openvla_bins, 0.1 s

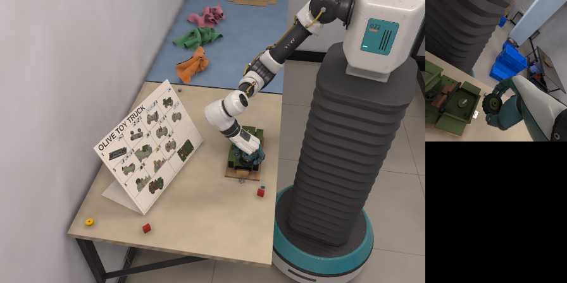R 121 58 1320, -1 71 71, 96 19 -18, 46, tips 15 16 124, 24 77 125, 6 77 125, -10 42 56, -22 42 51. Base. Camera 1877, -1 -72 -70

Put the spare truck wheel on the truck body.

128 117 135 128 124 124 85 128 128 128 128 128 128 128 128 128 128 128 128 128 128 128 128 128 128
